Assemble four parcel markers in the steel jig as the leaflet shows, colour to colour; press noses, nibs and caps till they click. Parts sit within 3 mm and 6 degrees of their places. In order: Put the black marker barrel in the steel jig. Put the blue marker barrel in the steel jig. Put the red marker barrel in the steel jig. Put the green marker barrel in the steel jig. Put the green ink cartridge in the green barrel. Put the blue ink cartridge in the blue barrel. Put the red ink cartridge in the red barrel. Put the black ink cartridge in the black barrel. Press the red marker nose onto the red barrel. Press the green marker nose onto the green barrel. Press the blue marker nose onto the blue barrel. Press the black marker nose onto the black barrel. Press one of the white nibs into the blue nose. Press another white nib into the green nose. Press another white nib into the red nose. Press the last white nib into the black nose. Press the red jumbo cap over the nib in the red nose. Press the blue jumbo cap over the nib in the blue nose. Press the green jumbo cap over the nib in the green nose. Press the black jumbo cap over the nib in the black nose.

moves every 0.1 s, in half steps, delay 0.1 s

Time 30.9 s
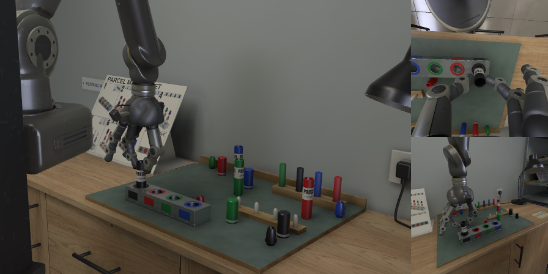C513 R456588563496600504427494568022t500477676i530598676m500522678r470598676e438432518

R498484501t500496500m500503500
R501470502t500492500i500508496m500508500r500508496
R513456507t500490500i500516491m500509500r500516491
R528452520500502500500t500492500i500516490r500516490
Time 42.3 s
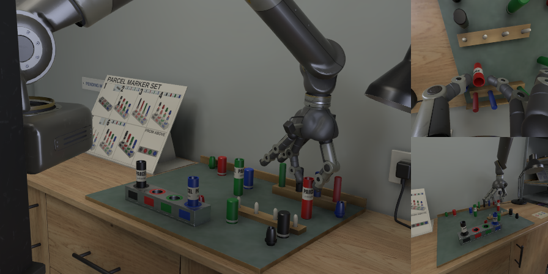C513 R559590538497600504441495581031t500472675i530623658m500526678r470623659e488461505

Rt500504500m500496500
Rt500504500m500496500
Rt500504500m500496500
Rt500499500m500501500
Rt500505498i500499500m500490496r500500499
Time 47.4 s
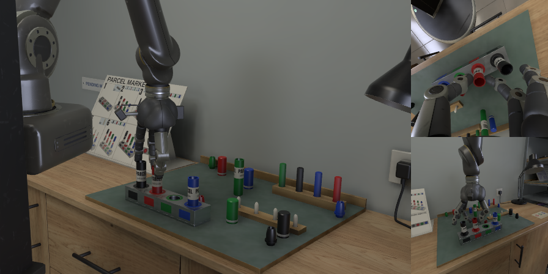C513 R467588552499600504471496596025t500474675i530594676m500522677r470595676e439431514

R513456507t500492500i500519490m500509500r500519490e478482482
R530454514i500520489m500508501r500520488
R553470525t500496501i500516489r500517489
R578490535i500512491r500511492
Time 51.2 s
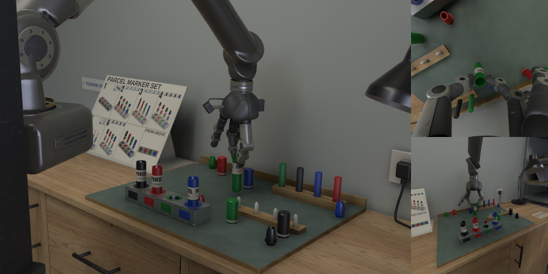C513 R517585574499600506471494596019t500479675i530610668m500521677r470611668e461449524

R434470444i500492505
R427474438i500492505r500497502e453444463
R424476438i500492504r500496502e450446463
R423478436
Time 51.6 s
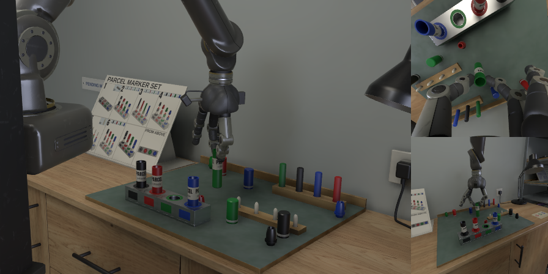C513 R503580563499600506471494596019t500479675i530602673m500521677r470606671e454439517

R423478436r500497501
R426482437i500496501r500497501
R430488441r500496502
R439498450r500495502
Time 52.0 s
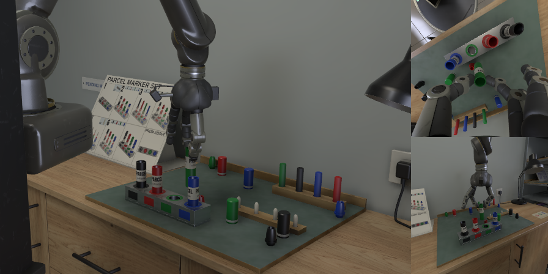C513 R486575548500600506471494596019t500479675i530596676m500521677r470601673e444428507

R461508466r500495502
R482514482
R493510495499502503500
R497506499
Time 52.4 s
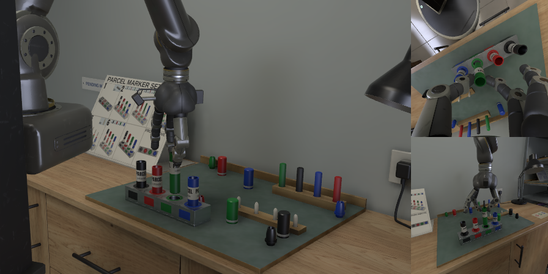C513 R479577542499600506472494596019t500479675i530594676m500521677r470596676e440425502

R499502498498500501500
R500500500
hold
hold
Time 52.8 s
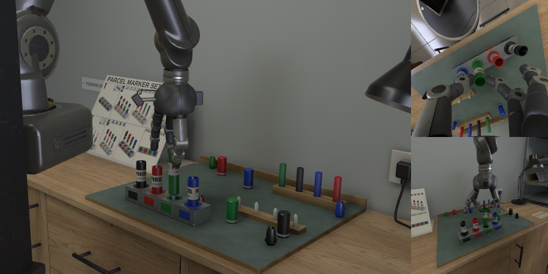C513 R478577542499600505472495596019t500479675i530594676m500521677r470596676e440425503

hold
R501506497503500501500
R503514496
R503518496
R502520499
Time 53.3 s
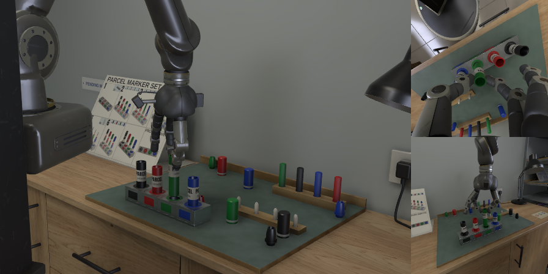C513 R479579542498600506472494596019t500479675i530594676m500521677r470596676e442425503

R500526500
R500532500
R500530500
R500524500
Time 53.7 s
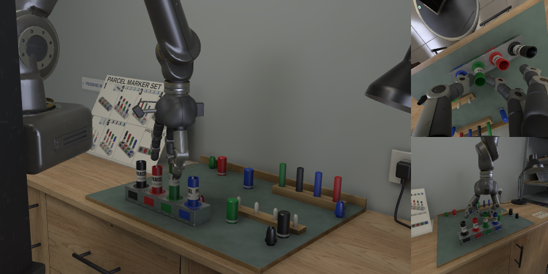C513 R479586541498600506472494596019t500479675i530594676m500521677r470596676e447429507

R500512500
hold
hold
R500500500t500513495m500479492r500499500
R500502500t500504499m500493498
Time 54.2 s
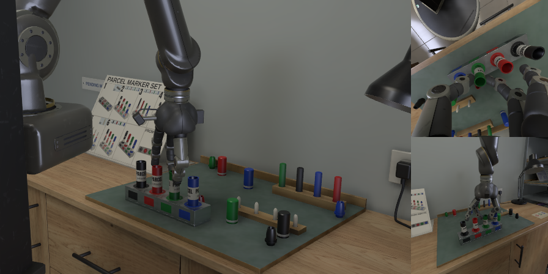C513 R479588541498600506472494596019t500479675i530594676m500521677r470596676e448430508

Rt500499500m500501500r500501500
R500494500t500498500m500502500r500501500
R500480500t500497500m500503500
R503466501t500496500m500503500
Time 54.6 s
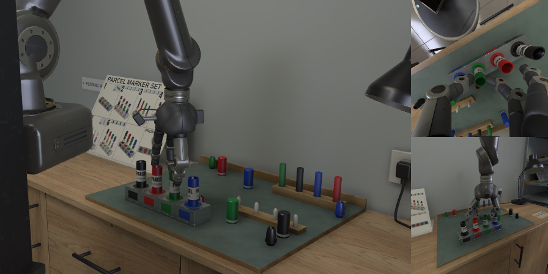C513 R479587541498600506472494596024t500477676i530594676m500524678r470596676e447429507

R515456508500492500500t500493500i500514493m500505500r500514492
R537456520500484500500i500517491m500503500r500517491
R561474532500476500500i500521488r500517490
R577496542500468500500i500515490r500515489
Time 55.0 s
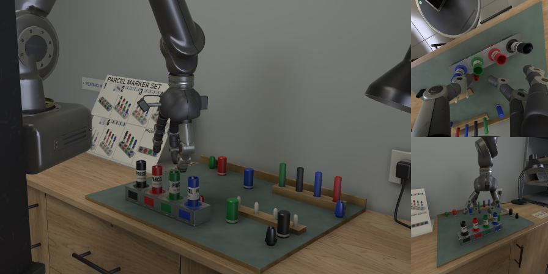C513 R485578545498600506464493593034t500471676i530607670m500528678r470609669e446428504

R583508545500464500500i500512491r500512490e549536531
R583508545500464500500i500509493r500510492e551540530
R583508545500464500500
R585508545501464497500i500504497m500501500
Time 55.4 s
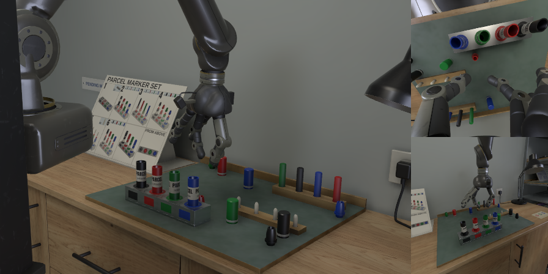C513 R500579553496600505443493582035t500469676i530621660m500528678r470622659e455434509

R583508545501464497500
R583506545502464499500
R583506545502464499500
R585508545502466499500
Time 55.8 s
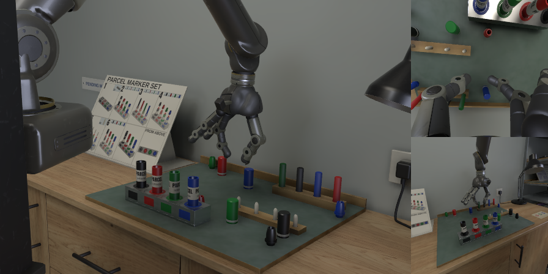C513 R522581565495600504420494559036t500469676i530625657m500529678r470624657e470448514

R581508546500466500500
R581508546499464498500
R581510545501466497500
R573510539502470499500
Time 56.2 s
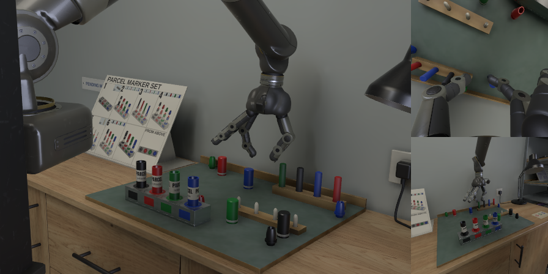C513 R538583573493600502408493538036t500469676i530625657m500529678r470624657e479461518

R552512528502482499500
R528512515503494496500
R511506508503498496500
R504502504
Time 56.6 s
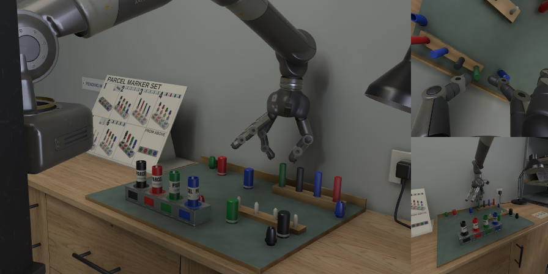C513 R550586579493600501403493524036t500469676i530625657m500529678r470624657e486475521

hold
hold
hold
R500498500
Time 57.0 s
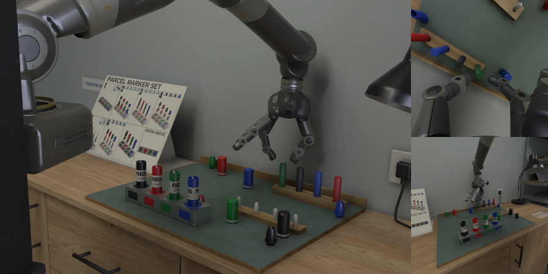C513 R550586580494600502403494523036t500469676i530625657m500529678r470624657e486475521

hold
hold
hold
R500514500t500504500m500496500
R501528502
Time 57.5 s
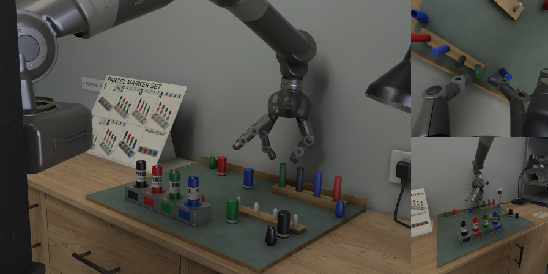C513 R550586580494600502403494523036t500469676i530625657m500529678r470624657e486475521

R501532502t500504500
R501524502t500504500m500496500
R500512500t500504500m500496500
Rt500504500
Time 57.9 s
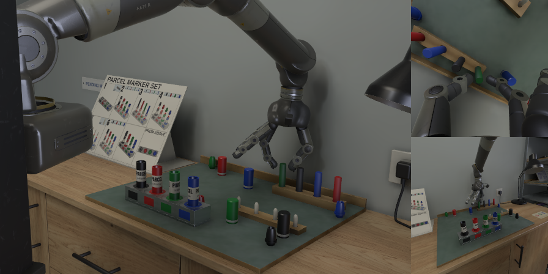C513 R551592580494600502403494523027t500474676i530625657m500524678r470624657e487479522

Rt500504500m500496500
Rt500504500m500496500
Rt500504500
Rt500504500m500496500
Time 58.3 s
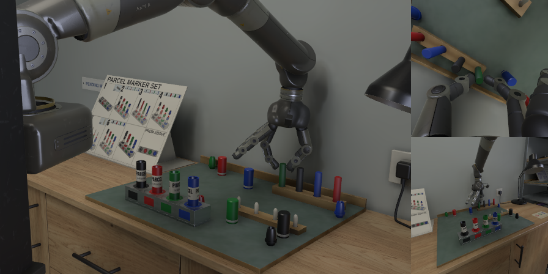C513 R551592580494600502403494523018t500478675i530625657m500519678r470624657e487479522

Rt500504500m500496500
Rt500502499m500495498
R500498500t500509496i500496503m500485493r500494505
R500482500t500516493i500493506m500475488r500493506
R500462500t500518492i500493506m500474488r500493506
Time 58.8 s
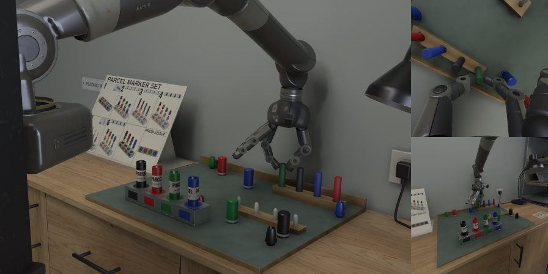C513 R551592580494600502403494523014t500480676i530624658m500517677r470623658e487479522

R497434499i500492506r500492506
R491418496i500492506r500492506
R470422486i500492506r500492506
R447440471i500492505r500492505
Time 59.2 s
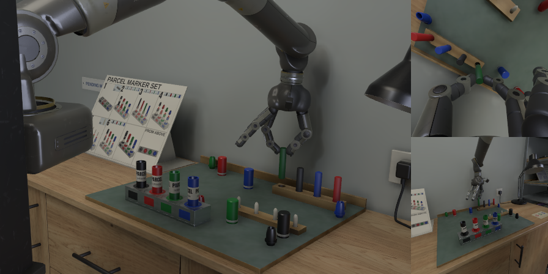C513 R550579580495600502403494523012t500481675i530614665m500516677r470614666e484471520

R424462460i500492505r500492505e452412475
R410478451i500493505
R405486449i500492504r500493504
R405486449i500495503
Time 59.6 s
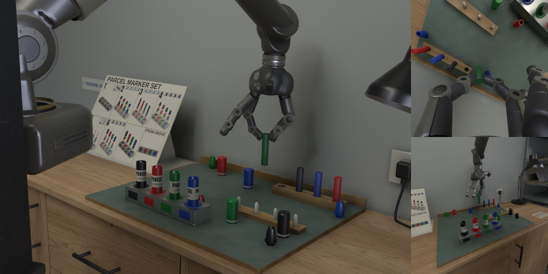C513 R534570572495600502403495523012t500481675i530606671m500516677r470605672e474451513

R405486449i500500499
R403484450i500498501r500497501
R403486450
R405486449i500495502r500498501
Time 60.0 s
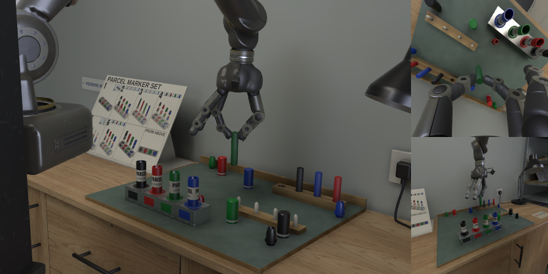C513 R513567560495600502403495523012t500481675i530602673m500516677r470599675e461435505

R407486448497500504500i500497501r500496501
R408486450
R411488453i500497501r500497501
R420490457
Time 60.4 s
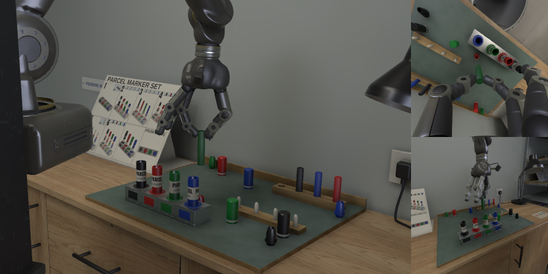C513 R492563549494600502403494524012t500481675i530597675m500516677r470595676e448425496

R444498470
R470506486
R488508495
R496504497
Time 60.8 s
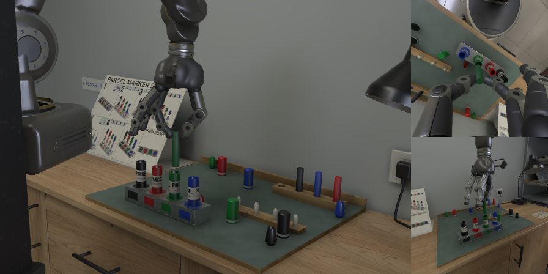C513 R479563542494600502403494524012t500481675i530594676m500516677r470595676e441421490

hold
hold
hold
hold
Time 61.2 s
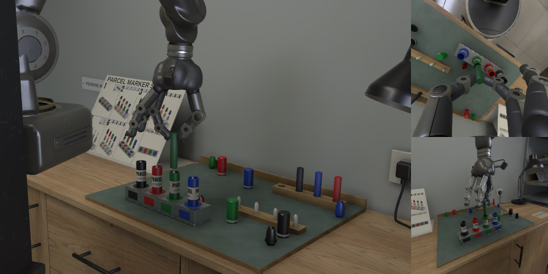C513 R478563542494600501403494523012t500481675i530594676m500516677r470594676e441421490

hold
R500506500
R500512500499500498500
R500518500
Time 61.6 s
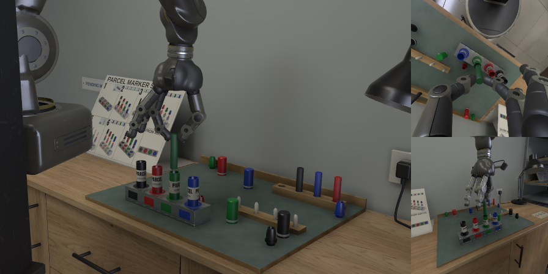C513 R479565542494600501403494524012t500481675i530594676m500516677r470594676e441421491

R500522500
R500534500
R500546500502500499500
R500554500
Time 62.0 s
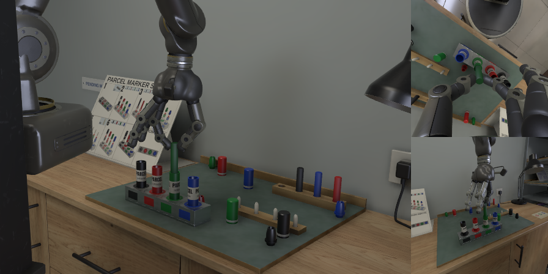C513 R479571542494600501403494524012t500481675i530594676m500516677r470594676e444423494

R500552500
R500540500
R500528500
R499514498
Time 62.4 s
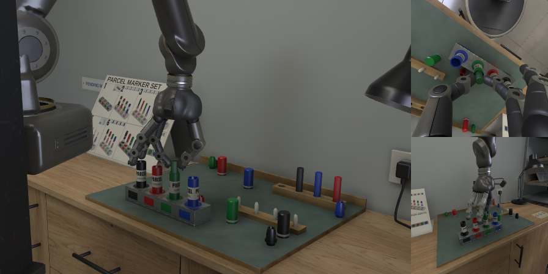C513 R479581542495600501403494523012t500481675i530594676m500516677r470594676e450427500

hold
hold
hold
R500500500t500509497m500487495
R500502500t500499500m500499500
